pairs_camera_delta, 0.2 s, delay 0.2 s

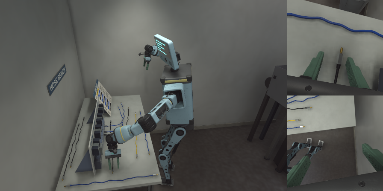R 22 -317 1919, -16 88 45, -24 -47 85, 110. L -211 516 1241, 8 100 -2, -99 8 -13, 48. Base. Camera 1085, 1 -87 -49

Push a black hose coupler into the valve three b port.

R: position x=+0 y=+0 z=+0 | L: position x=+0 y=+13 z=+4 rotation rx=+0.0 ry=+0.1 rz=+0.2 | base forward=+0 left=+0 turn_left=+0.0
